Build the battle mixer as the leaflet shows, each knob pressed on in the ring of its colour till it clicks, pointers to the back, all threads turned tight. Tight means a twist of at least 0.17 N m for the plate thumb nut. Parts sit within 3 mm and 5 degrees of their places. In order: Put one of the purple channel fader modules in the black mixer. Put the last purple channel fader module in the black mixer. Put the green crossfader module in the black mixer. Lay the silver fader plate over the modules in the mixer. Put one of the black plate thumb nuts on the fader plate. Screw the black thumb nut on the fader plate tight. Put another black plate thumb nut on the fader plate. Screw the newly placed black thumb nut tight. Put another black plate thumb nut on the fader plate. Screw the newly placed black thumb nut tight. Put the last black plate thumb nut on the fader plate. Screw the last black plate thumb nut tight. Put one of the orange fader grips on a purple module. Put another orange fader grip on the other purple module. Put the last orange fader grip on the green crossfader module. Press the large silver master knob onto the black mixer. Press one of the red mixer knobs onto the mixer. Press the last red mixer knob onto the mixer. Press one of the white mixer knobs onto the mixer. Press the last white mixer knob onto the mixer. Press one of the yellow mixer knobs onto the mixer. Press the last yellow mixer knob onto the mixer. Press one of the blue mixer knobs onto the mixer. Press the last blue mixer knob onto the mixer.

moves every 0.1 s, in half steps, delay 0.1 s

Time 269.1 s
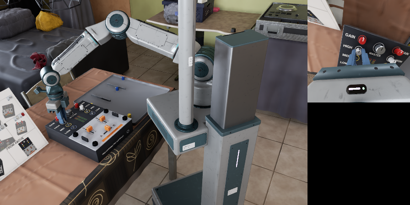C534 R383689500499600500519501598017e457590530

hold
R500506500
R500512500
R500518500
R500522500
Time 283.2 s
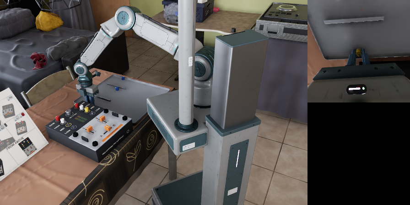C534 R401707555500600499587500450016e466589546

R501442502
R502420499
R502410495500506500500
R498414486500514500500
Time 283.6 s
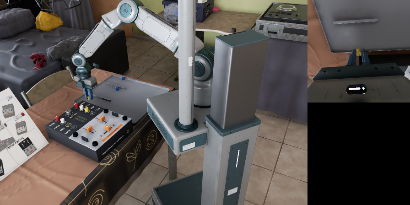C534 R401693555499600500586500450016e470581546

R493442459499536498500
R488472435499562498500
R483492420500578500500
R482496412500586500500
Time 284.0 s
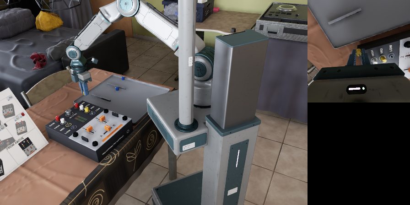C534 R399682545500600499564500423016e471572538

R483498409500588500500
R483498409500588500500
R483498409500588500500
R483498409498590501500
